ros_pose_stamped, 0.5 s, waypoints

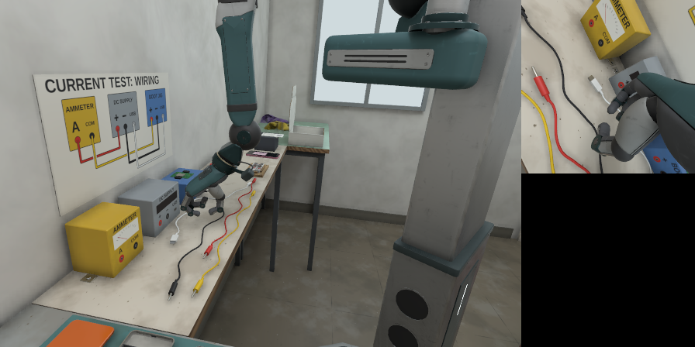R 362 312 47, 8 -15 -99, 54 84 -8, 10, tips 18 30 106, 17 65 108, 6 43 75. Base. Camera -238 698 412, 68 -65 -33, -68 -73 4
pose: {position: {x: 0.3620, y: 0.3119, z: 0.0470}, orientation: {x: 0.277, y: 0.957, z: -0.060, w: 0.058}}
gripper: {position: 0.0096}
thumb: {thumb_x: 0.0177, thumb_y: 0.0295, thumb_z: 0.1065}
index: {index_x: 0.0175, index_y: 0.0650, index_z: 0.1076}
middle: {middle_x: 0.0065, middle_y: 0.0434, middle_z: 0.0745}
base: {forward: 0.0000, left: 0.0000, turn_left: 0.000}

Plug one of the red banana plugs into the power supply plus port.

pose: {position: {x: 0.3099, y: 0.3347, z: 0.0393}, orientation: {x: 0.435, y: 0.897, z: 0.035, w: -0.070}}
gripper: {position: 0.0111}
thumb: {thumb_x: 0.0178, thumb_y: 0.0295, thumb_z: 0.1065}
index: {index_x: 0.0176, index_y: 0.0645, index_z: 0.1073}
middle: {middle_x: 0.0065, middle_y: 0.0435, middle_z: 0.0748}
